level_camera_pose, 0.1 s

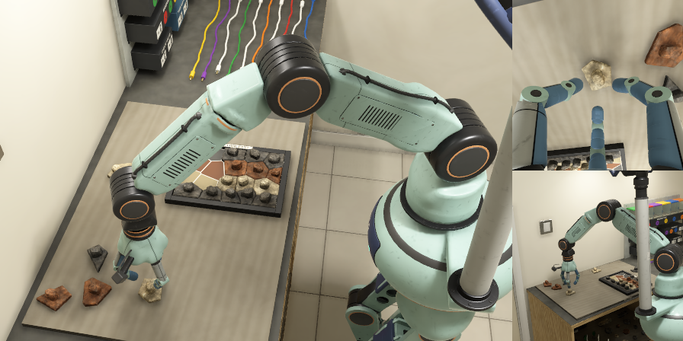R -209 1066 702, 0 100 1, -65 -1 76, 45, tips 0 -30 147, 26 16 146, -26 15 147. Base. Camera 1145, 1 73 68, 100 -1 0
R448767426500600501435499576045t500500500i500500500m500500500 B500500500

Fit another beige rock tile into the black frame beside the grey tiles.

R448769425500600500435500576045
